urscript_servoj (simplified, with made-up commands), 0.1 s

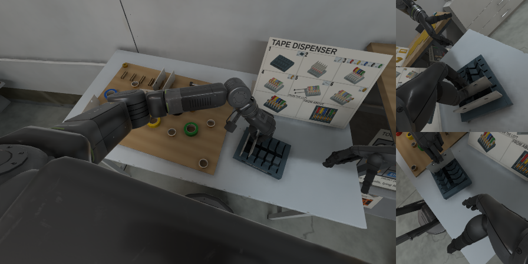R joints 48 70 -64 85 112 -79 -10, 333 -358 139, -71 27 -65, 68 53 -51, 96, tips 15 -12 123, 21 106 124, 4 106 125, -13 107 122, -28 104 102. L joints 52 15 -72 84 76 -56 -41, 403 -94 95, 4 -9 -100, 9 99 -9, 0, tips 15 -38 124, 24 -52 126, 5 -53 125, -10 -43 56, -22 -42 51. Torso joints 350. Base. Head 19 61. Camera 58 19 674, 45 16 -88, 32 -95 0
right: servoj([0.8338, 1.2141, -1.1123, 1.4750, 1.9505, -1.3765, -0.1733])
right: rq_move(0)
right: set_thumb([0.015, -0.012, 0.123])
right: set_index([0.021, 0.106, 0.124])
right: set_middle([0.004, 0.106, 0.125])
right: set_ring([-0.013, 0.107, 0.122])
right: set_little([-0.028, 0.104, 0.102])
left: servoj([0.9027, 0.2615, -1.2545, 1.4730, 1.3251, -0.9725, -0.7075])
left: rq_move(255)
left: set_thumb([0.015, -0.038, 0.124])
left: set_index([0.024, -0.052, 0.126])
left: set_middle([0.005, -0.053, 0.125])
left: set_ring([-0.010, -0.043, 0.056])
left: set_little([-0.022, -0.042, 0.051])
set_torso([0.350])
set_base([0.000, 0.000, 0.0000])
set_head([0.3257, 1.0616])

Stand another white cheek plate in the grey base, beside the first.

left: servoj([0.8953, 0.2563, -1.2599, 1.4633, 1.3163, -0.9632, -0.7133])
left: set_thumb([0.018, -0.053, 0.119])
left: set_index([0.022, -0.044, 0.123])
left: set_middle([0.005, -0.046, 0.121])
left: set_ring([-0.011, -0.043, 0.055])
left: set_little([-0.022, -0.042, 0.050])
set_base([0.000, 0.000, -0.0001])
